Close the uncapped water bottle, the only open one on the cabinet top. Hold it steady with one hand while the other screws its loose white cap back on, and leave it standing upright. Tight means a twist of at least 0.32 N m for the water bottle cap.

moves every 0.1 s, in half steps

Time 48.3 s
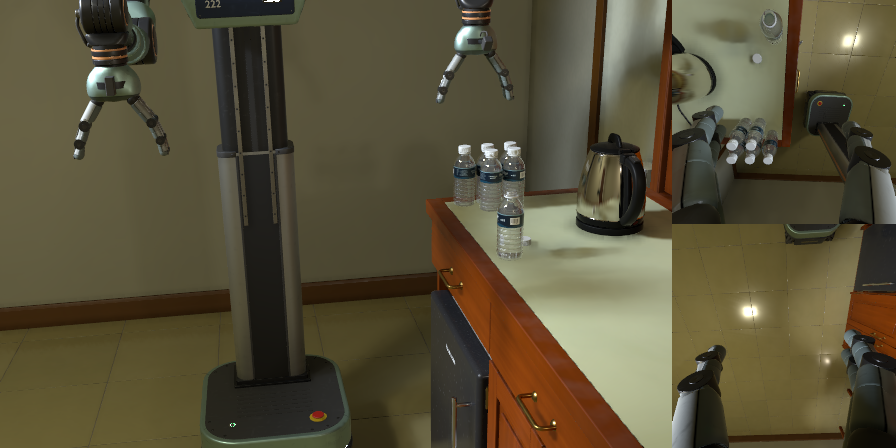C519 R405580599500600500599500512126t500425646i512574647m488574647e396542676 L575578684500600500401500488126t500575645i512426647m488426647e586502761

R498498504 L498496506
R498504504 L498502506
R498518502e500514498 L499516506e500520500
R498534502e500532496 L499532506e500540500
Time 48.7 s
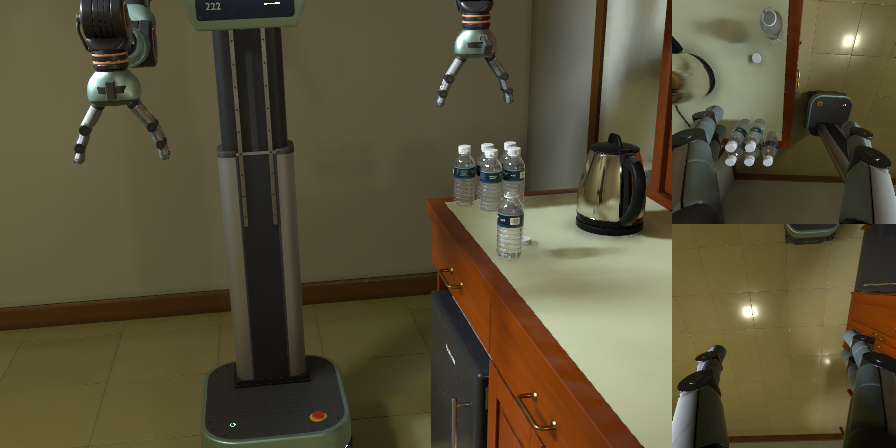C519 R405583599500600500599500512126t500425646i512574647m488574647e396543676 L575581684500600500401500488126t500575645i512426647m488426647e586503761

R498540502e500542498 L498540506e500546500
R498536502e500536498 L498534504e500538500
R498524502e500524498 L498522506e500528500
R498508504
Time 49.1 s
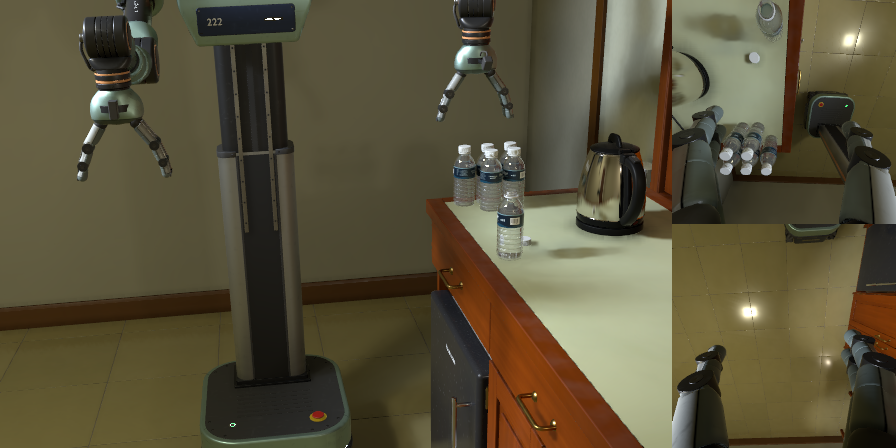C519 R405590599500600500599500512126t500425646i512574647m488574647e396552676 L575588683500600500401500488126t500575645i512426647m488426647e586512761

hold
hold
hold
hold
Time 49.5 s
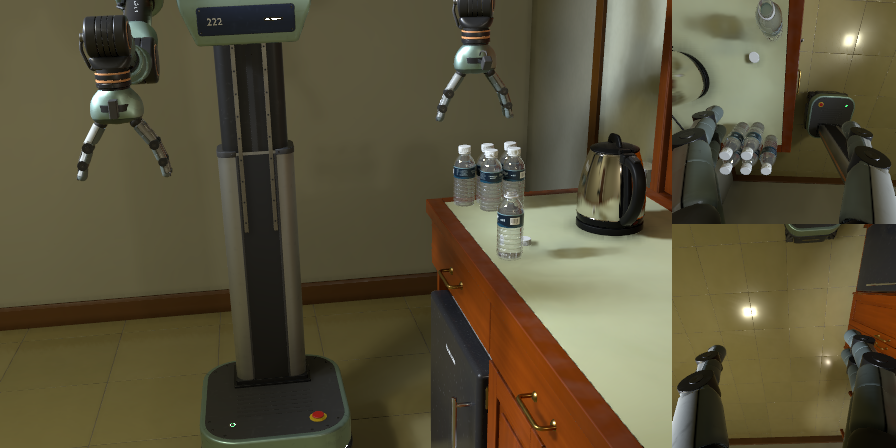C519 R405590599500600500599500512126t500425646i512574647m488574647e396552676 L575588684500600500401500488126t500575645i512426647m488426647e586512761

hold
L496498502498498502500
L490500495494494505500
L485504487489490511500e500504502
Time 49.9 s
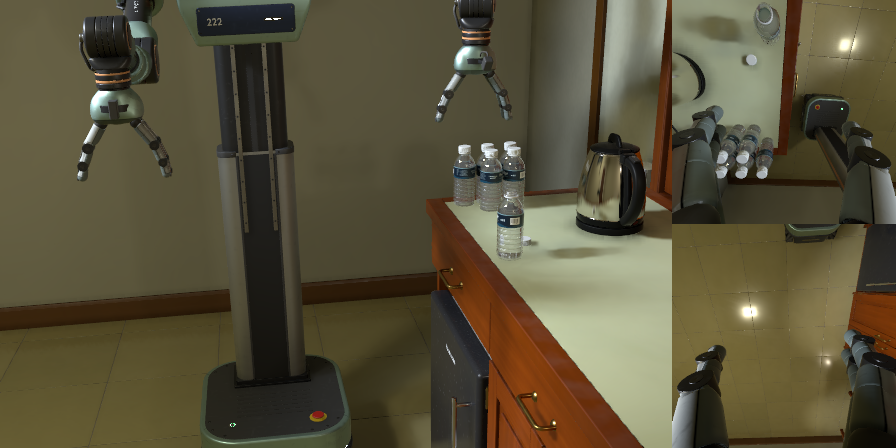C519 R405590599500600500599500512126t500425646i512574647m488574647e396552676 L573588682497600497401496485126t500575645i512426647m488426647e586513761

L480506476485486515500e500504504
L477506466480480520500e500512504
L473504458476474524500e500518504
L476500448472470528500e499520506
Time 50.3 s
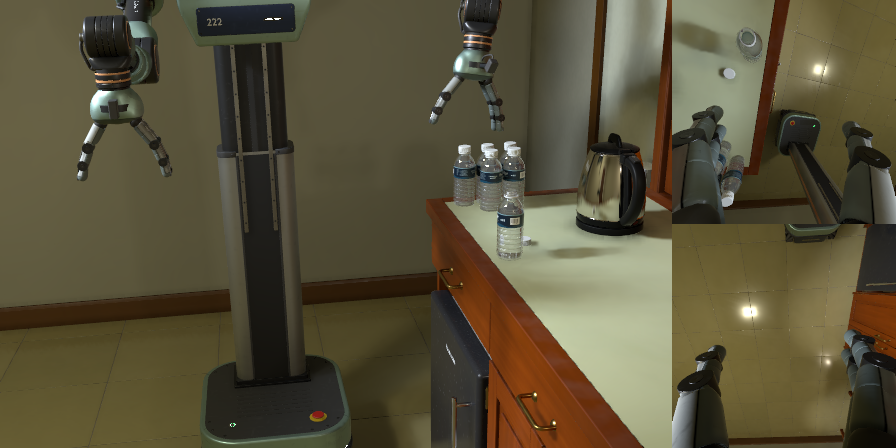C519 R405590599500600500599500512126t500425646i512574647m488574647e396552676 L568590672483596480407477471126t500575645i512426647m488426647e586515761

L479496442469466532500e498524506
L483490436467460535500
L492482431467454537500
L504476430465450539500
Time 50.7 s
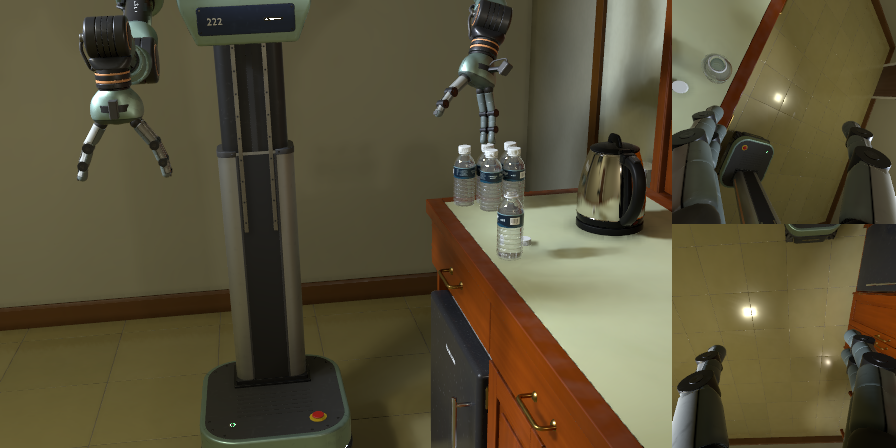C519 R405590599500600500599500512126t500425646i512574647m488574647e396552676 L566588656469581451430446454126t500575645i512426647m488426647e585520763

L518470431464450541500
L535466437464446541500
L549466442464442541500
L562468455467444537500
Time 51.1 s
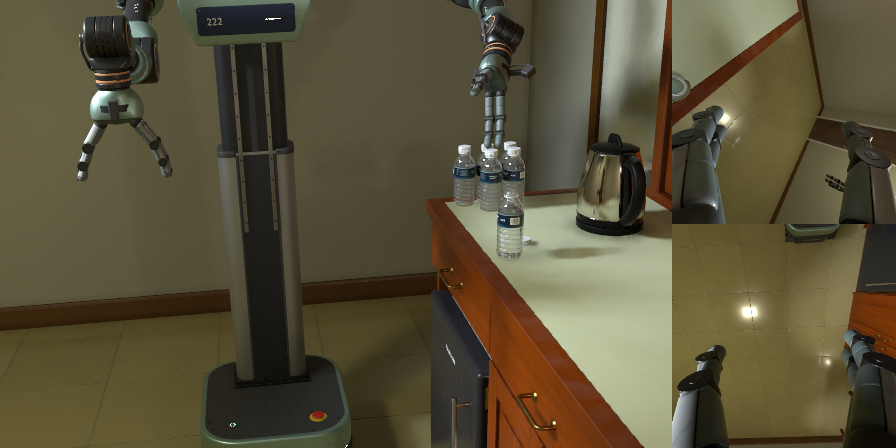C519 R405590599500600500599500512126t500425646i512574647m488574647e396552676 L575581641475556421471418451126t500575645i512426647m488426647e585526764

L571468466467444537500
L580472479469444536500
L585478489471446532500
L582482501474450528500
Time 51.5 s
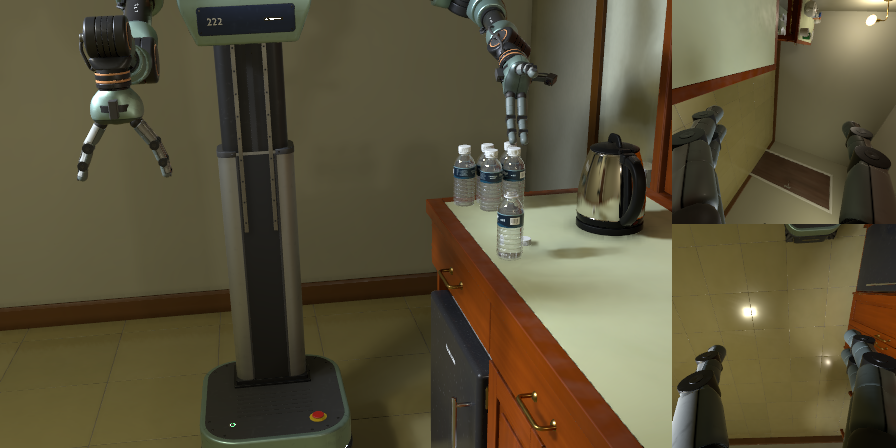C519 R405590599500600500599500512126t500425646i512574647m488574647e396552676 L594575636499532405512406468126t500575645i512426647m488426647e583531766

L577486511478456524500
L571492518480462520500
L561496519483466517500
L546496520487472513500
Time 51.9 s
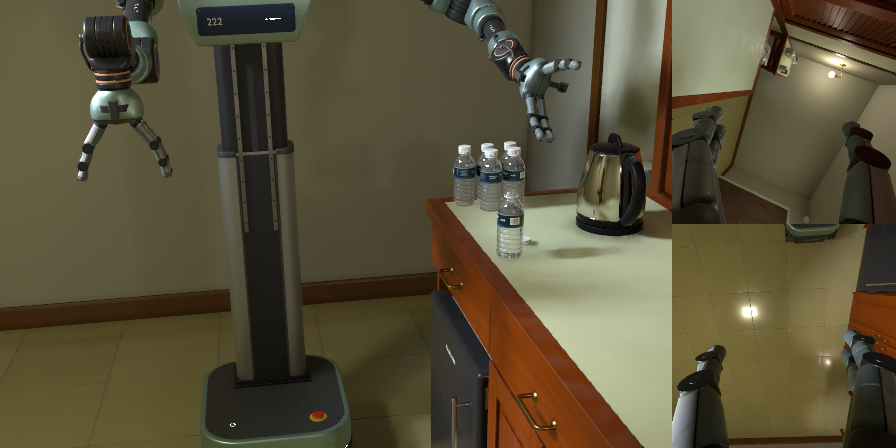C519 R405590599500600500599500512126t500425646i512574647m488574647e396552676 L609574638522521405533406487126t500575645i512426647m488426647e582535768

L535496519491480509500
L521496514496488506500
L509496509
hold
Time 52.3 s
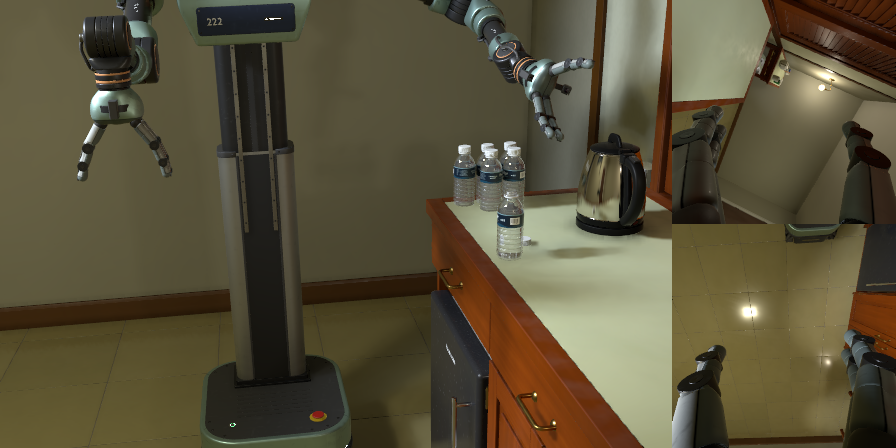C519 R405590599500600500599500512126t500425646i512574647m488574647e396552676 L614574639528519406537407493126t500575645i512426647m488426647e582536768

hold
L496496506498500500500
hold
R500500504500502498500t500506500i500494500m500494500 L498498506498498502500t500494500i500506500m500506500
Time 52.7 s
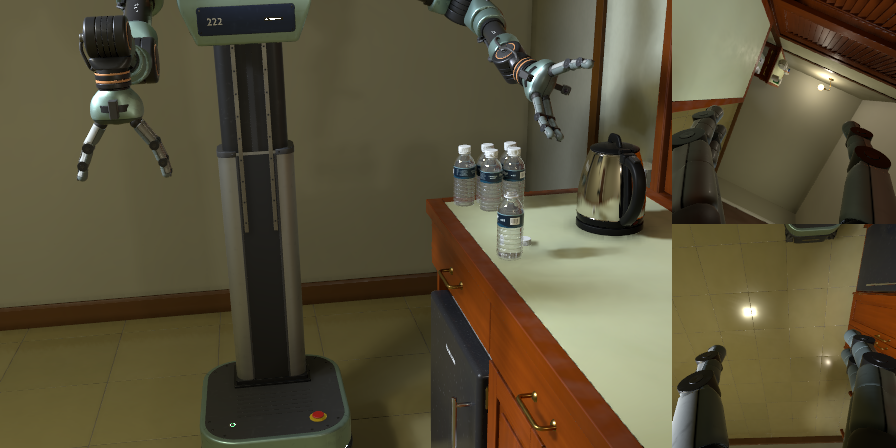C519 R406590599500600500599500512126t500425646i512573647m488573647e396552676 L613574639529518406537407493126t500575646i512426647m488426647e582536768

R510504505503510492500t500512500i500488500m500488500 L495502510491492507500t500488500i500512500m500512500
R526508506505520484500t500511500i500489500m500489500 L493508513483484517500t500488500i500512500m500512500
R543514510508534473500t500509499i500490499m500490499 L489516515474472528500t500490500i500511500m500511500
R557520515513544465500t500507500i500490500m500490500 L487520517467464535500t500493500i500511500m500511500
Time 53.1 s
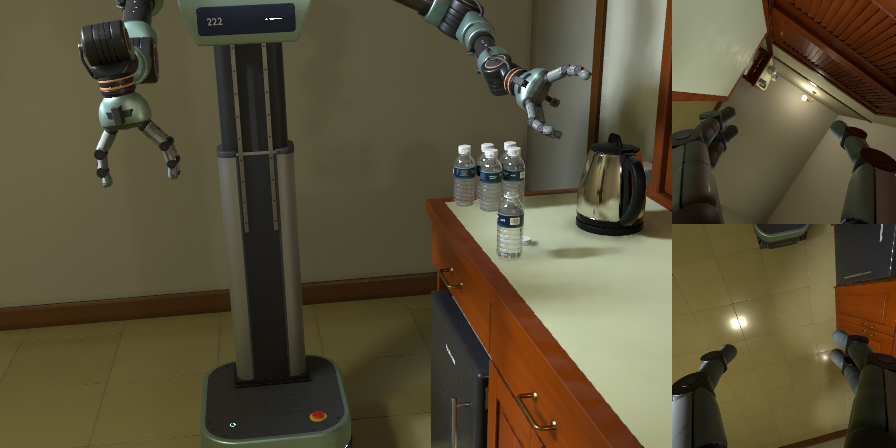C519 R414593600515599504599485492103t500439646i512559647m488559647e395552676 L613577642541510409551415514103t500561646i512441647m488441647e578545770

R559520517517546463500t500506500i500496500m500496500 L483520517467462539500t500495500i500511500m500511500
R559518517519548463500t500506500i500496500m500496500 L483520515466460541500t500495500i500511500m500511500
R559516515523548464500t500500501i500496500m500496500 L483522513470458544500t500494500i500511500m500511500
R559516515523546464500t500495500i500500499m500500499 L483522511474460546500t500492500i500511500m500511500
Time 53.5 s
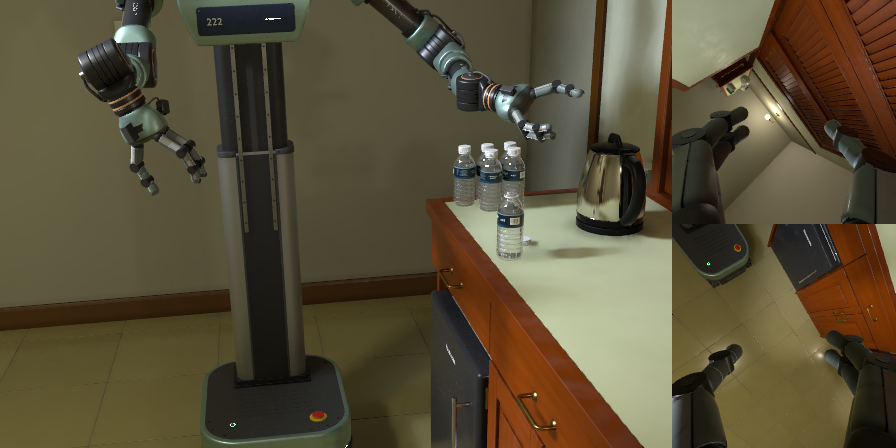C519 R428597603543590508582465455093t500443646i512553647m488553647e394554677 L610582645564507424565442549082t500554646i512454647m488454647e566563768

R559516515523544464500t500502500i500499500m500499500 L483520507478460548500t500492500i500504500m500504500
R561518515525544462500t500511500i500492500m500492500 L483520507478460550500t500491500i500505500m500505500
R559516513527542462500t500502499i500499500m500499500 L484520505480462550500t500491500i500504500m500504500
R559516513529542464500t500500499 L484518505482462551500t500496500i500501500m500501500
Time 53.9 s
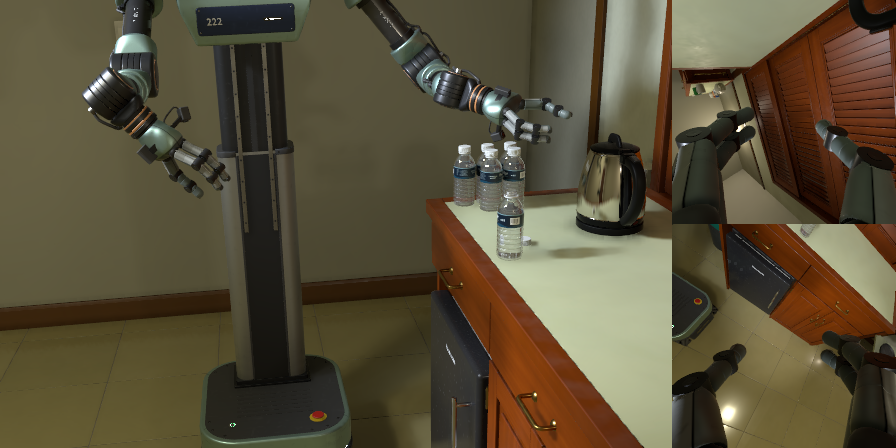C519 R442601606568573506551459425086t500447646i512550647m488550647e394560681 L607588646578524443562477575066t500544646i512460647m488460647e556574760

R557514511529540464500 L484516503484460551500t500494499i500508499m500508499
R557516511529540462500 L484516503486460551500t500497500i500501500m500501500
R557516511531540463500 L482514502486460551500t500491499i500507499m500507499
R557514511531540464500 L480514504486460551500t500499500i500498500m500498500
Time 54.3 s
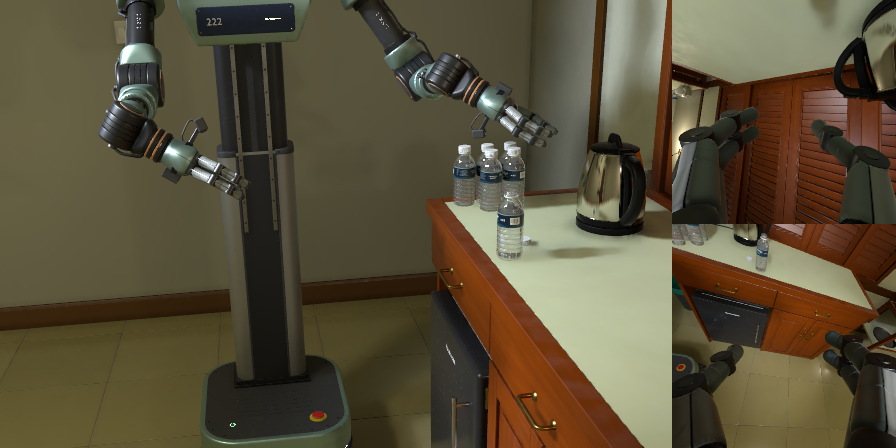C519 R456604607586552498516470406090t500445645i512553646m488553646e395567687 L604592646578549462540506592055t500537645i512465646m488465646e550577748

R559514511531538464500 L478514504488458551500
R557516513531538464500 L475512506490456551500t500502500
R549512510529534468500 L475510506492458549500
R539510509524528472500 L476510504492456549500
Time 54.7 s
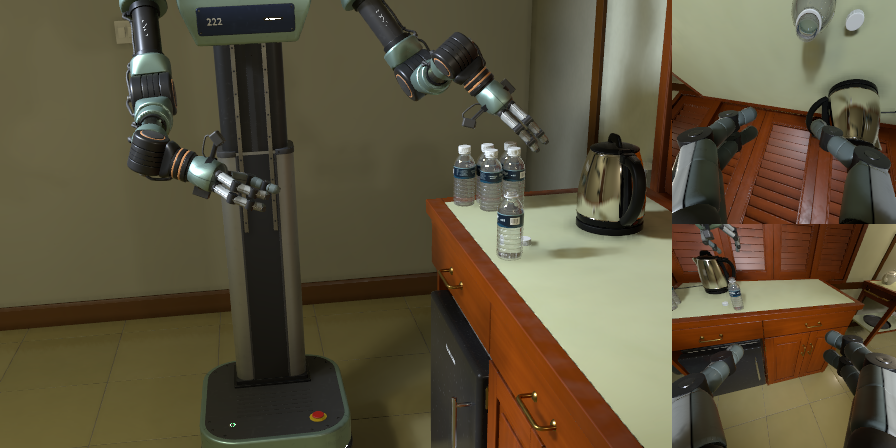C519 R468607609593532483484493401090t500445645i512553646m488553646e399574696 L598596647564575481503523597059t500539645i512462646m488462646e550574736

R526504506516518481500 L476510504494456548500
R514502505509510489500 L473510506494454550500
R506498504502504494500 L473510506496452548500
L477512506496452546500
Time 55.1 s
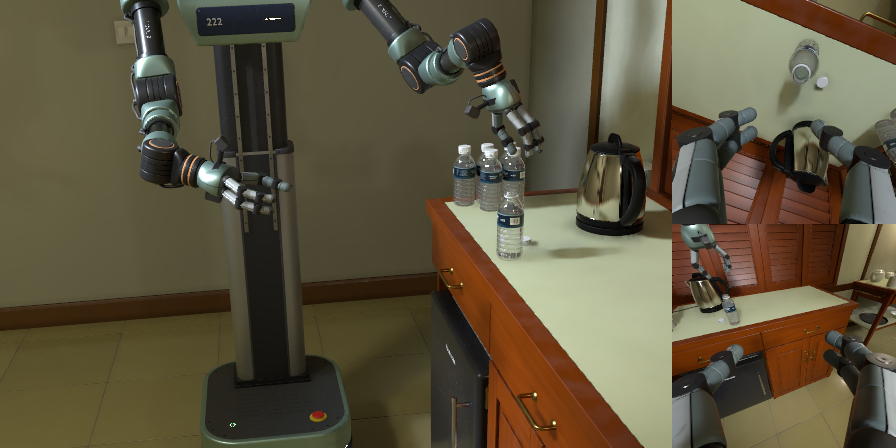C519 R471607609594526478477500403090t500445645i512553646m488553646e401576699 L592600648537593496461519590059t500539645i512462646m488462646e552568726

L481514506496452546500
R498496502500500500500 L486518505496452544500
L490526503497456538500
L496526504495462530500
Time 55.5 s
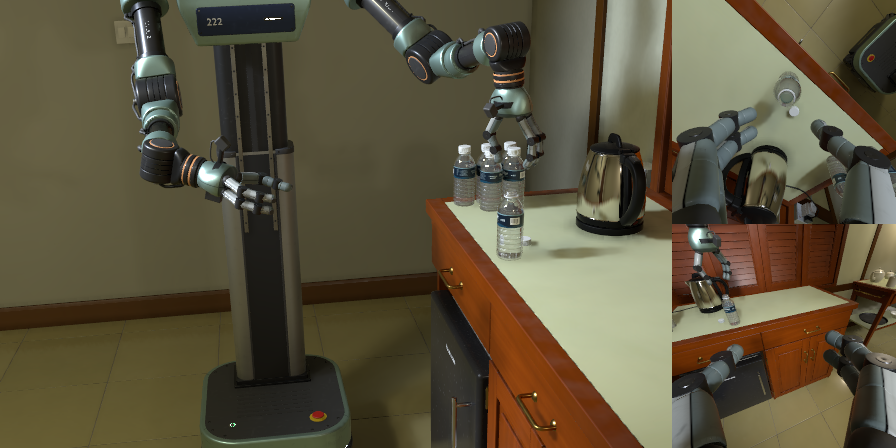C519 R471607609594526478477500403090t500445645i512553646m488553646e401576699 L589605649507600501429504570059t500539645i512462646m488462646e556562722

L498520504496474518500
L498512502497484510500
R496498504
hold
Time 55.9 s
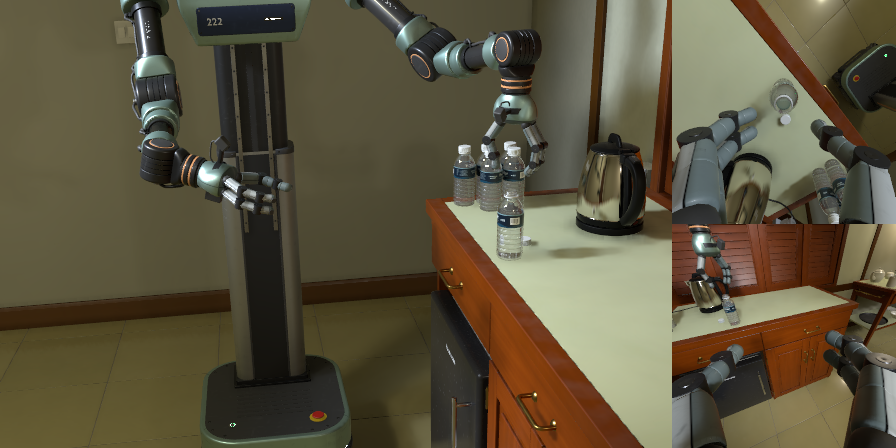C519 R471607609594526478477500403090t500445645i512553646m488553646e401576699 L589608649500600500422500562059t500539645i512462646m488462646e557560721

hold
hold
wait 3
R498494504 L496496504
R496494506 L496496506
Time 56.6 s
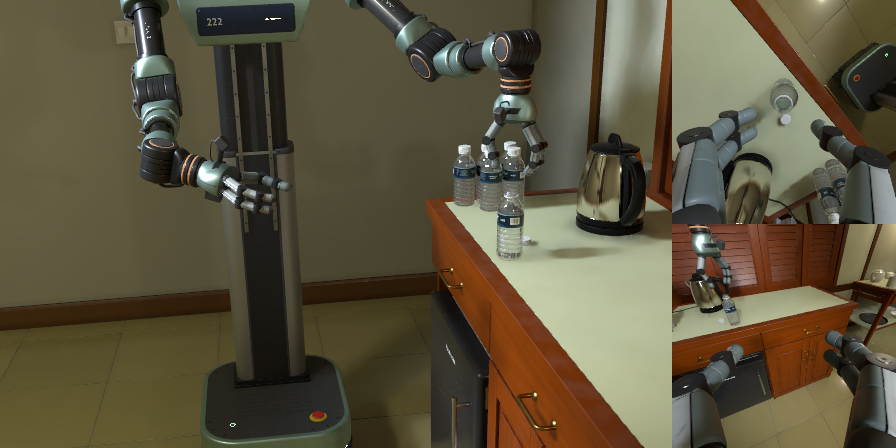C519 R471607609594526478477500403090t500445645i512553646m488553646e401576699 L589608649500600500422500562059t500539645i512462646m488462646e557561722

hold
hold
L498496502
Lt500499500i500501500m500501500
L496508500t500491500i500509500m500509500
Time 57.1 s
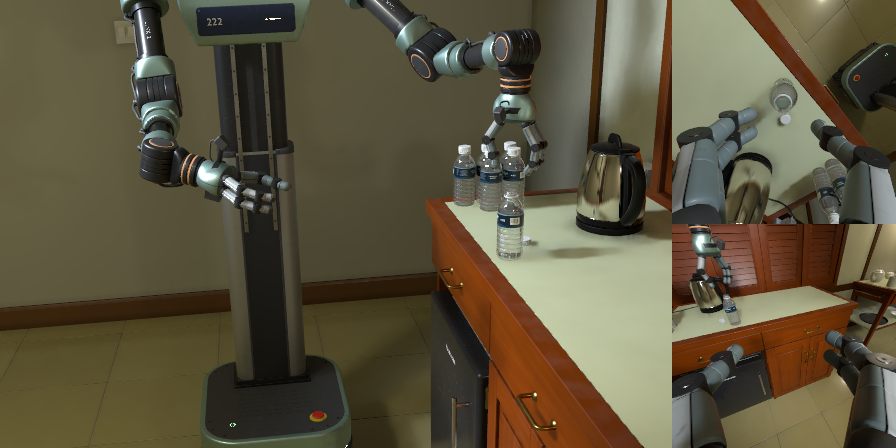C519 R471607609594526478477500403090t500445645i512553646m488553646e401576699 L589608649500600500422500562059t500539645i512462646m488462646e557561722

L494526498t500488500i500512500m500512500
L494538498t500495500i500504500m500504500
L492544497t500491498i500507499m500507499
L494540498t500496500i500504500m500504500
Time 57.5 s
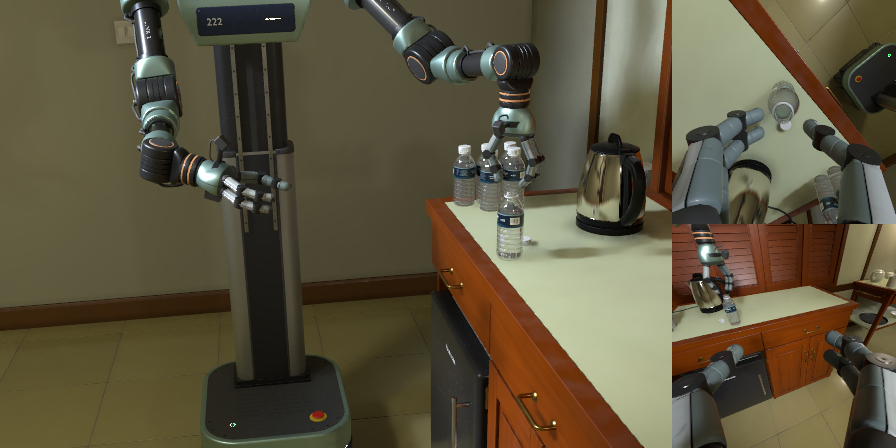C519 R471607609594526478477500403090t500445645i512553646m488553646e401576699 L588616648500600500422500562041t500529645i512471646m488471646e555562721

L496526500t500491498i500507499m500507499
L496514500t500482494i500515496m500515496
L496508502t500496499i500504499m500504499
Lt500507502i500497501m500497501
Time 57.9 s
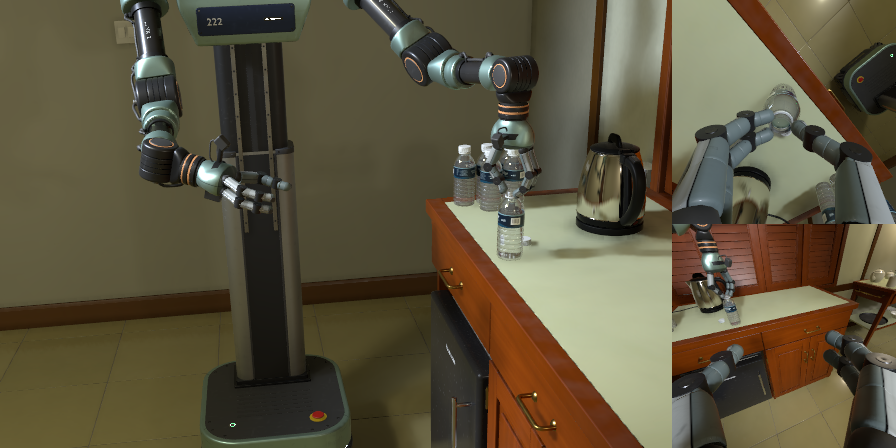C519 R471607609594526478477500403090t500445645i512553646m488553646e401576699 L588621648500600500422500562017t500516642i512482644m488481644e553563720

Lt500512504i500492503m500493503
Li500495502m500495502
Lt500502501
Lt500499500i500501500m500501500
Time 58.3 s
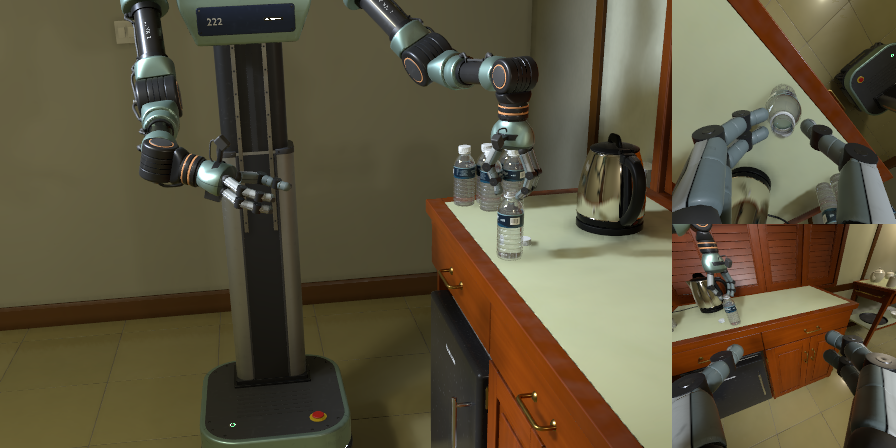C519 R471607609594526478477500403090t500445645i512553646m488553646e401576699 L588621648500600500422500562035t500527646i512475647m488475647e553563720

R498496502 Lt500490500i500510500m500510500
L498496504500502500500t500487500i500513500m500513500
Lt500488500i500512500m500512500
Lt500496499i500504499m500504499
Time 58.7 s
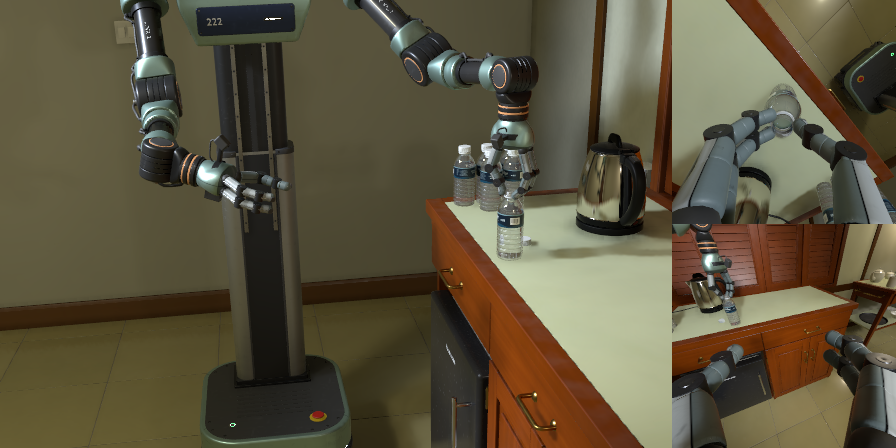C519 R471607609594526478477500403090t500445645i512553646m488553646e401576699 L588621648500600500422500563017t500518646i512484648m488484648e553563720

L498498502500498500500t500491495i500506496m500507496
Lt500485492i500510494m500512494
Lt500484492i500511495m500513494
Lt500484493i500511496m500513495
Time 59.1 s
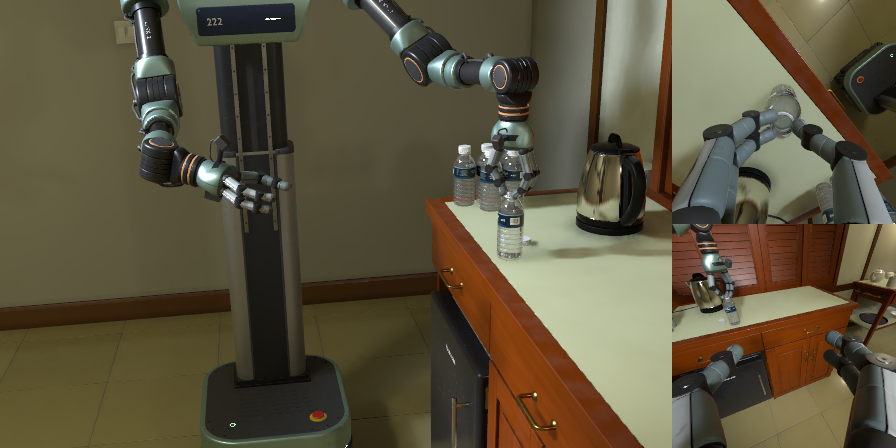C519 R471607609594526478477500403090t500445645i512553646m488553646e401576699 L588621648500600500422500562014t500516645i512486646m488485646e553563720

hold
Lm500513495
hold
hold
hold
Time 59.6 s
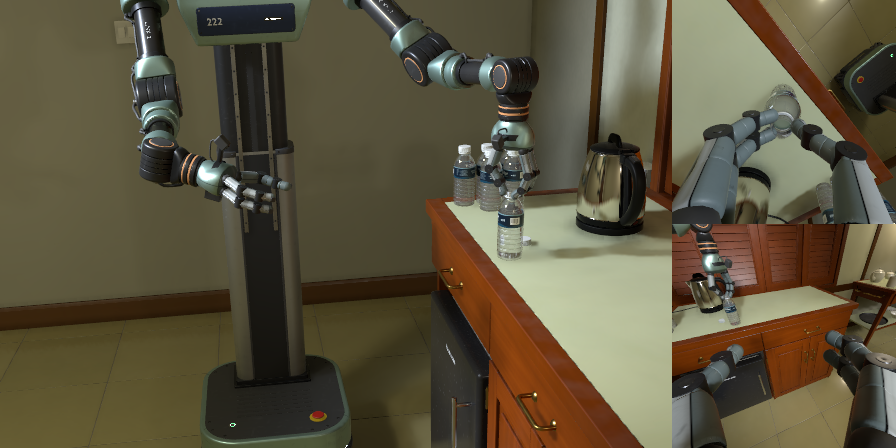C519 R471607609594526478477500403090t500445645i512553646m488553646e401576699 L588621648500600500422500562014t500516645i512486646m488485646e553563720

L498494502
hold
hold
L496492504
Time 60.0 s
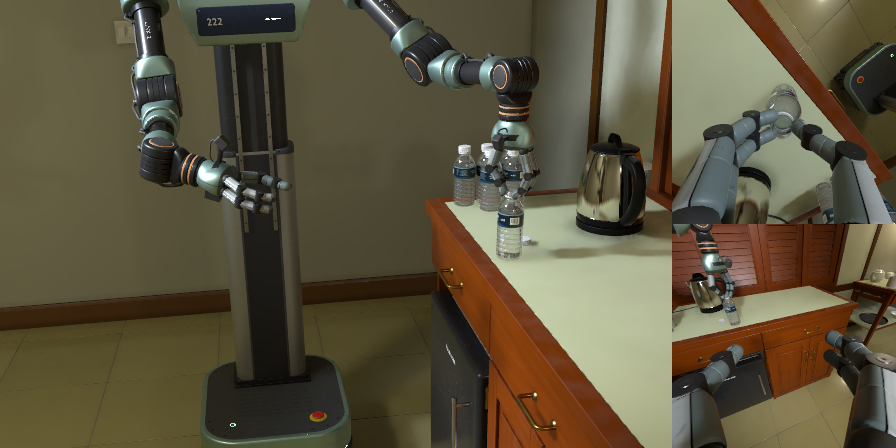C519 R471607609594526478477500403090t500445645i512553646m488553646e401576699 L588621648500600500422500562014t500516645i512486646m488485646e553563720

L496486504
L494476499
L483464491
L468456477t500484493i500511496m500514495
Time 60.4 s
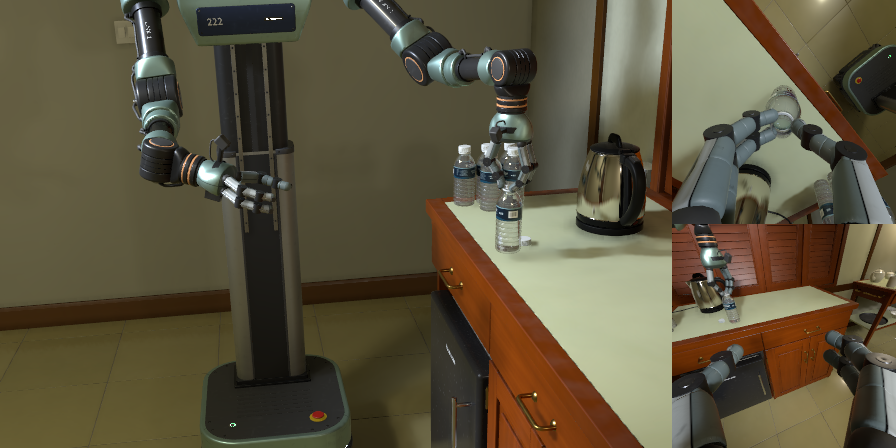C519 R471607609594526478477500403090t500445645i512553646m488553646e401576699 L586616646500600500422500562014t500516645i512486646m488485646e553562719

L447456459t500482492i500513495m500515494
L430460444
L421466441
L417466443
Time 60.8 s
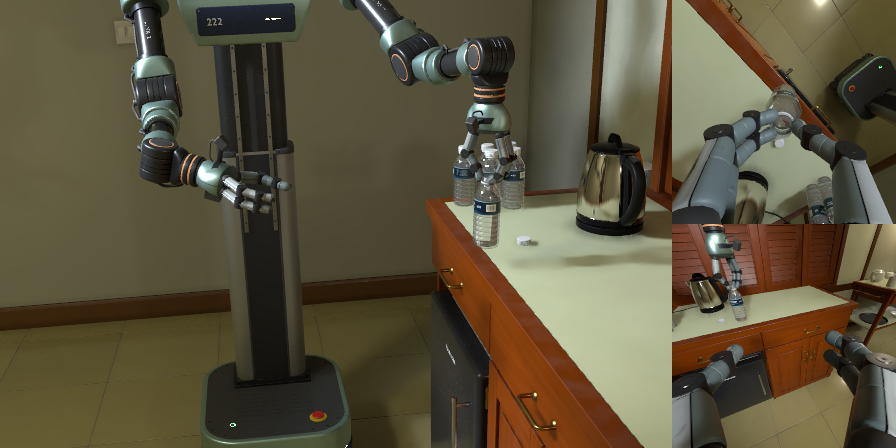C519 R471607609594526478477500403090t500445645i512553646m488553646e401576699 L571609634500600500422500562013t500516645i512486646m488485646e545561710

L414464447
L416464451
L412466454498500500500
L409466456
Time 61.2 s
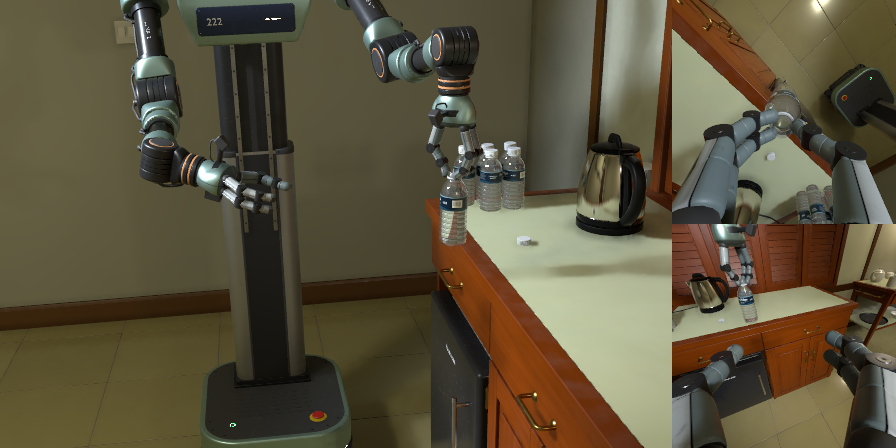C519 R471607609594526478477500403090t500445645i512553646m488553646e401576699 L553602623500600500422500562013t500515645i512486646m488485646e534558700

L409466460
L407466462
L407470466
L404472470
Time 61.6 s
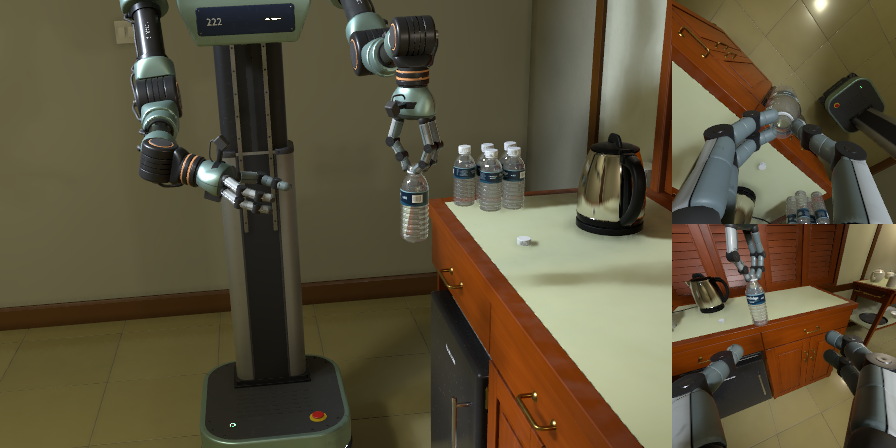C519 R471607609594526478477500403090t500445645i512553646m488553646e401576699 L533596614500600500422500562013t500515645i512486646m488485646e521554692

L402480474
L398486477
L397488481
L399490483
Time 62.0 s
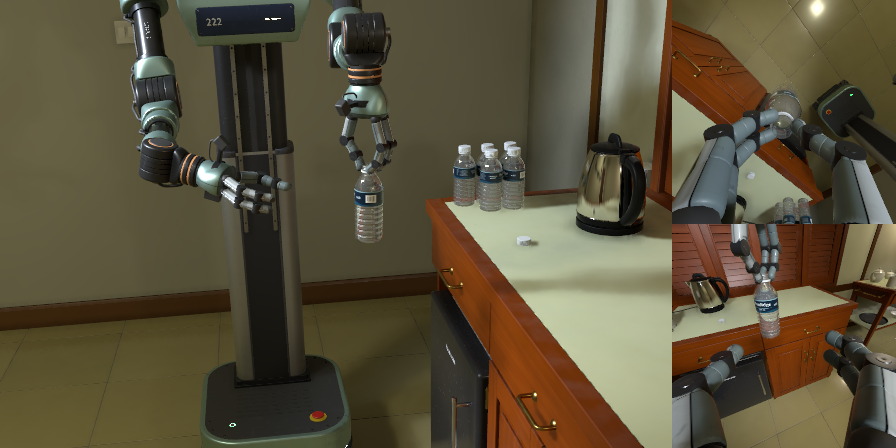C519 R471607609594526478477500403090t500445645i512553646m488553646e401576700 L511594608500600500422500562013t500515645i512486646m488485646e508549688

L397492487
L398496493
L414496497
L432496498
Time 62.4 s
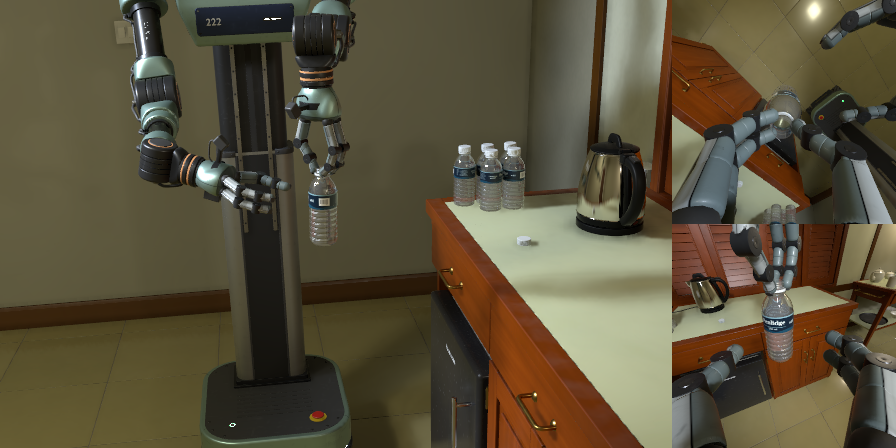C519 R470607609594526478477500403090t500445645i512553646m488553646e401576700 L491594606500600500422500562013t500515645i512486646m488485646e497544686

L456494500
L474496504
L490496503
hold
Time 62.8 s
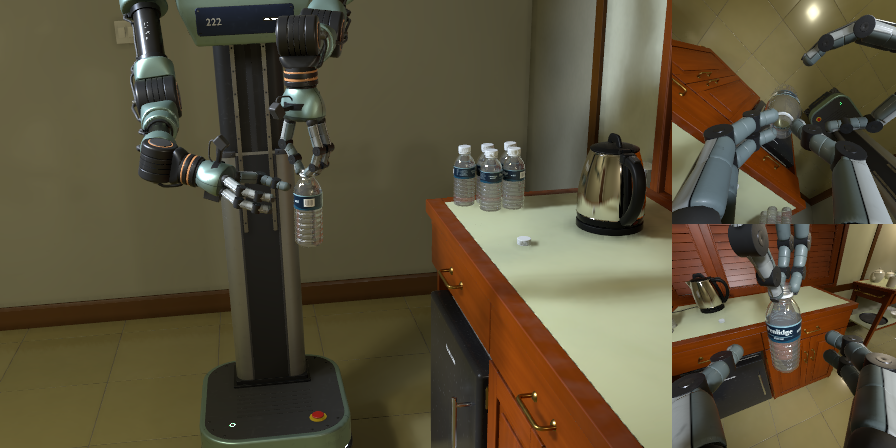C519 R470607609594526478477500403090t500445645i512553646m488553646e401576700 L486594605500600500422500562013t500515645i512486646m488485646e494542685

hold
hold
hold
hold
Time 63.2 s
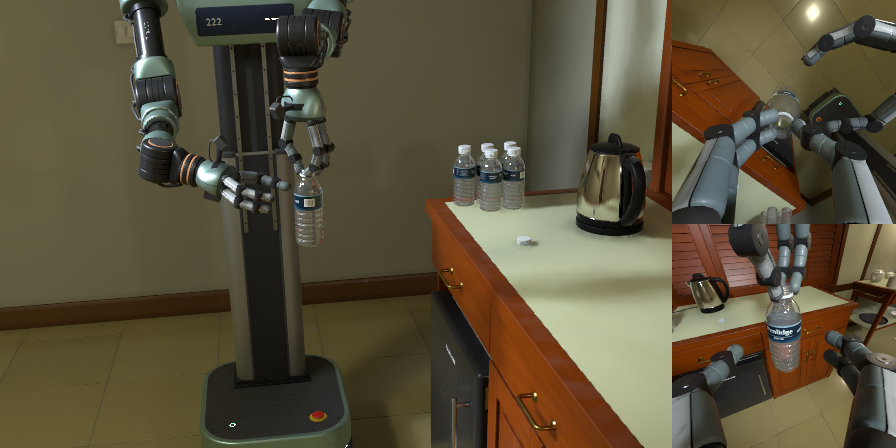C519 R470607609594526478477500403090t500445645i512553646m488553646e401576699 L486594605500600500422500562013t500515645i512486646m488485646e494542685

hold
L503496506
L503498508
hold
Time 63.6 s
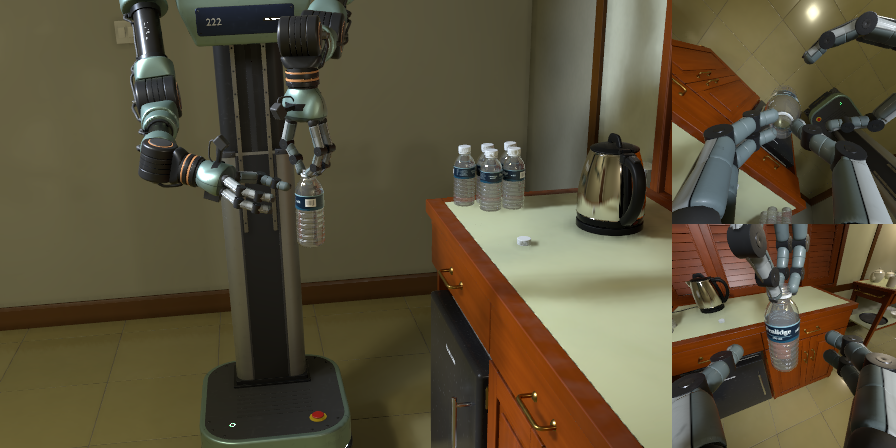C519 R470607609594526478477500403090t500445645i512553646m488553646e401576699 L487594606500600500422500562013t500515645i512486646m488485646e494543686

Lt500483493i500512496m500516494
hold
hold
hold
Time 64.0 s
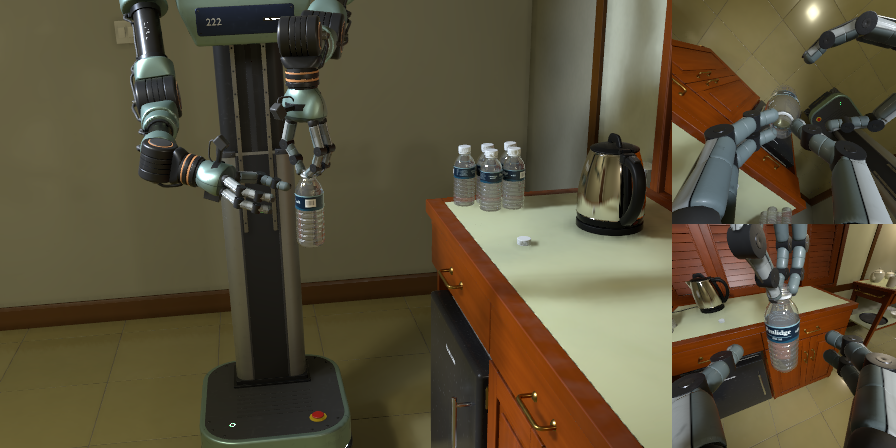C519 R470607609594526478477500403090t500445645i512553646m488553646e401576699 L486594606500600500422500562013t500515645i512486646m488485646e494543686

hold
hold
hold
hold
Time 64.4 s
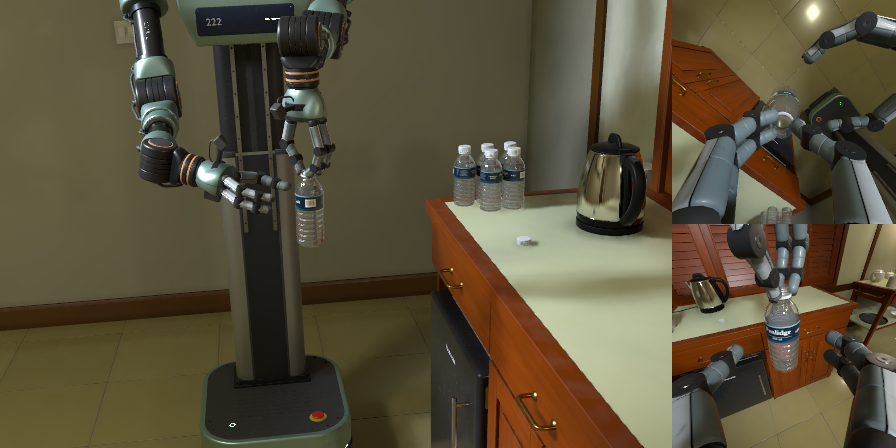C519 R470607609594526478477500403090t500445645i512553646m488553646e401576699 L486594606500600500422500562013t500516645i512486646m488485646e494543686

hold
hold
hold
R522502500t500504500i500496500m500496500
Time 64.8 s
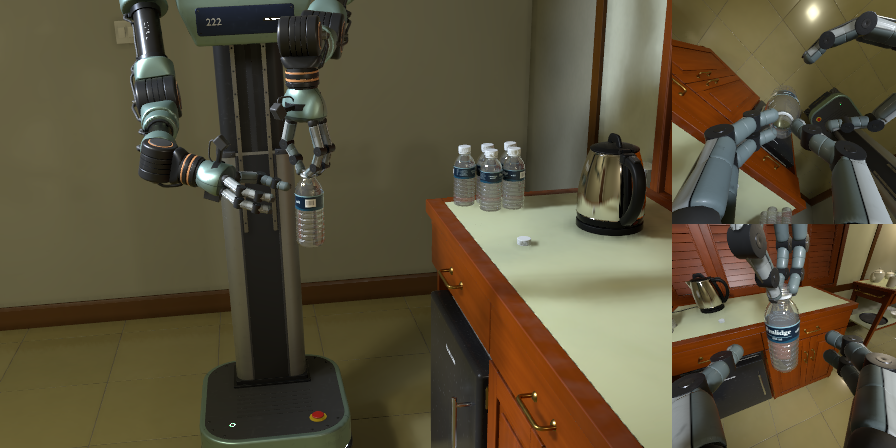C519 R471607609594526478477500403090t500446645i512553646m488553646e401576699 L486594606500600500422500562013t500516645i512486646m488485646e494543686

R545508496t500512500i500488500m500488500
R555510493t500512500i500488500m500488500
R553510492t500509500i500495500m500495500
R543508496t500497500
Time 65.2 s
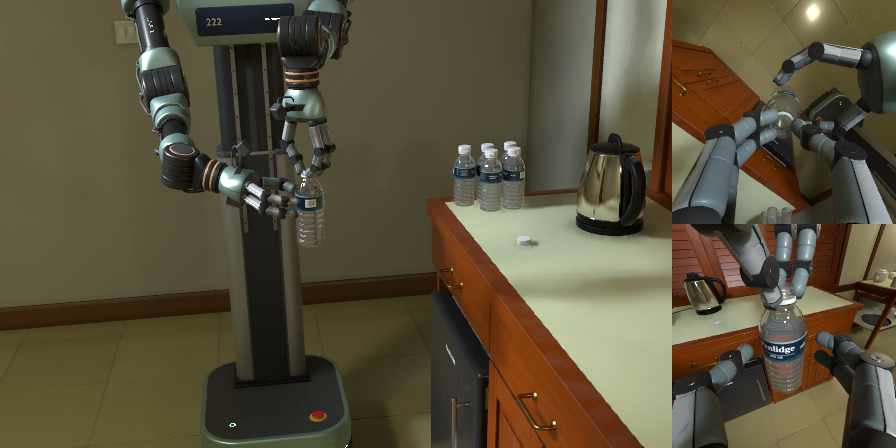C519 R482610607594525478478500403068t500457645i512542646m488542646e407570694 L487594606500600500422500562013t500516645i512486646m488485646e494543686

R526504498t500501500i500494500m500494500
R514500501t500497500i500497500m500497500
R508498503t500502500i500498500m500498500
Rt500515499i500490499m500490499
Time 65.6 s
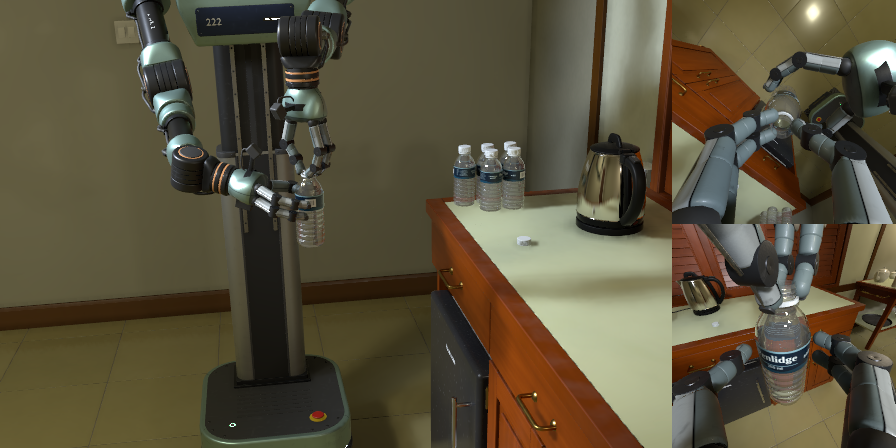C519 R486611606594526478477500403066t500456645i512539646m488539646e409567691 L486594606500600500422500562013t500516645i512486646m488485646e494543686

Rt500503500i500501500m500501500
Ri500502500m500502500
Rt500495500
Rt500498500
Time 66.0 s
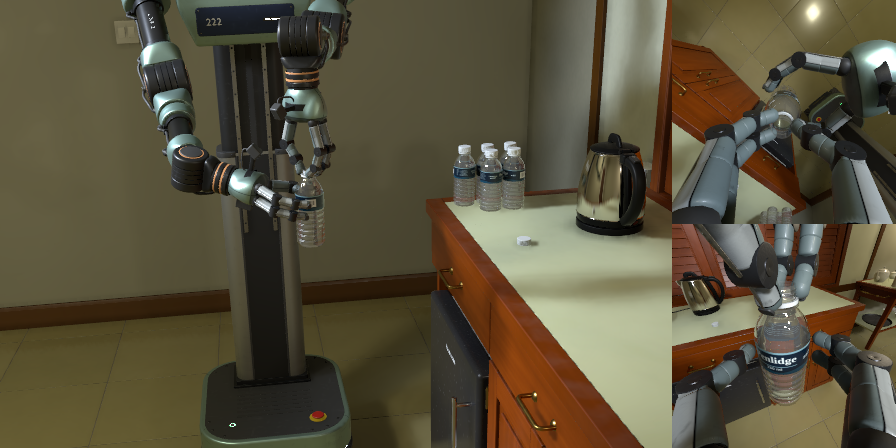C519 R486611606594526478477500403063t500459645i512539646m488539646e409567691 L487594606500600500422500562013t500516645i512486646m488485646e494543686

hold
hold
R499496508
hold
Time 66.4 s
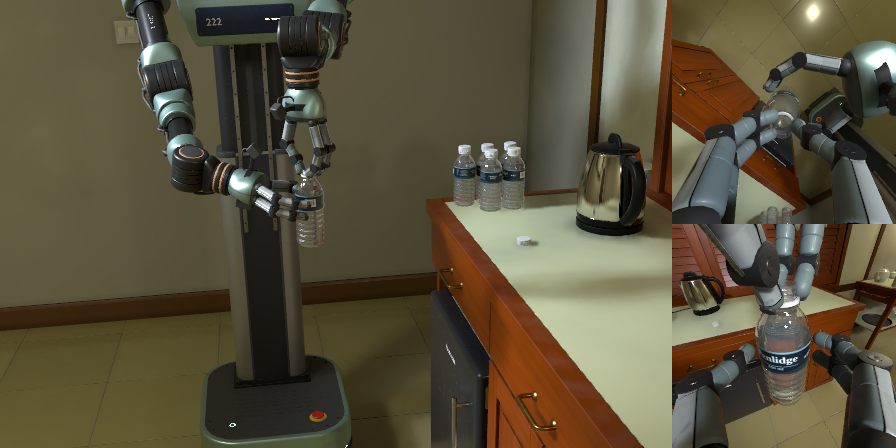C519 R486611606594526478477500403064t500459645i512540646m488540646e409567691 L487594606500600500422500562013t500516645i512486646m488485646e494543686

R499494506
hold
hold
hold
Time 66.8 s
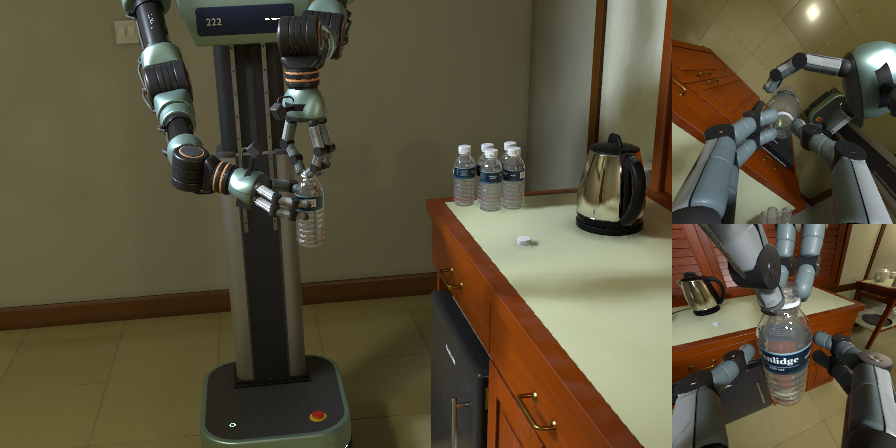C519 R486611606594526478477500403064t500459645i512540646m488540646e409567691 L487594606500600500422500562013t500516645i512486646m488485646e494543686

R498496504500502502500t500508500i500492500m500492500
R498496504502502502500t500512500i500488500m500488500
R498496504500500500500t500512500i500488500m500488500
Rt500505500i500497500m500497500
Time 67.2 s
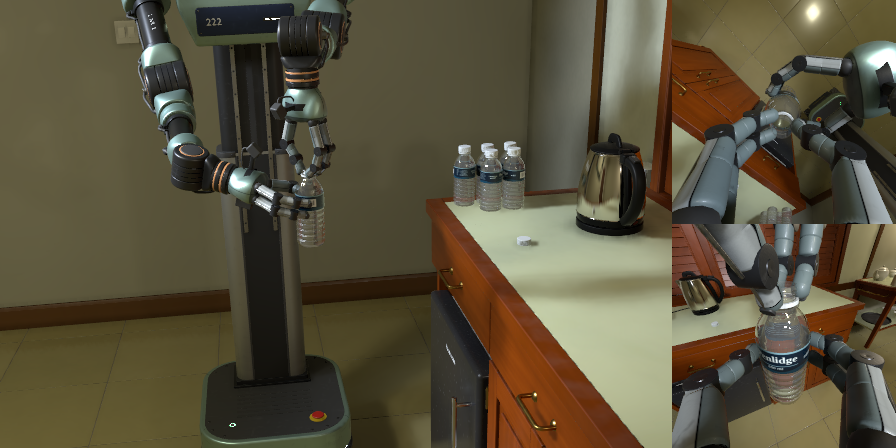C519 R485611606594526478477500403049t500466646i512532647m488533647e409568692 L487594606500600500422500562013t500516645i512486646m488485646e494543686

Rt500513497i500491498m500490498
Rt500525492i500482495m500481495
Rt500534487i500475492m500474492
hold
